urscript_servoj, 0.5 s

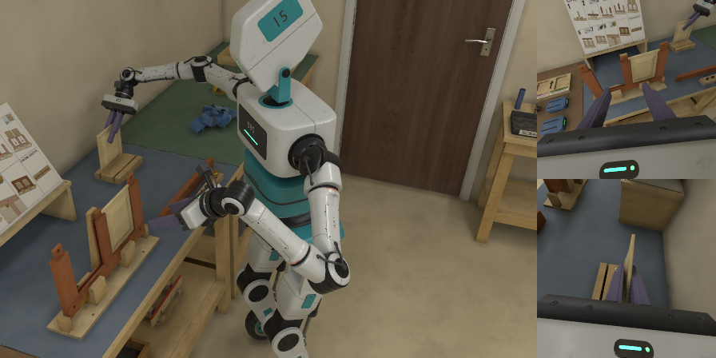R joints 63 82 -75 54 -38 70 -91, 487 -580 147, 52 50 -69, 72 -69 5, 12. L joints 36 57 -1 117 -82 80 -15, 480 222 352, 49 -69 -53, -82 -58 0, 66. Torso joints 380. Base. Camera 716 1294 1194, -36 -74 -56, -91 42 2
servoj([1.0996, 1.4395, -1.3016, 0.9362, -0.6679, 1.2278, -1.5843]) # right
rq_move(231) # right
servoj([0.6286, 1.0028, -0.0213, 2.0363, -1.4386, 1.3918, -0.2681]) # left
rq_move(123) # left
set_torso([0.380])
set_base([0.000, 0.000, 0.0000])

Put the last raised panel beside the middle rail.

servoj([1.2349, 1.4314, -1.2194, 1.0663, -0.8233, 1.3166, -1.2924]) # right
rq_move(255) # right
servoj([0.6283, 1.0026, -0.0213, 2.0351, -1.4385, 1.3917, -0.2692]) # left
set_base([0.000, 0.000, -0.0002])
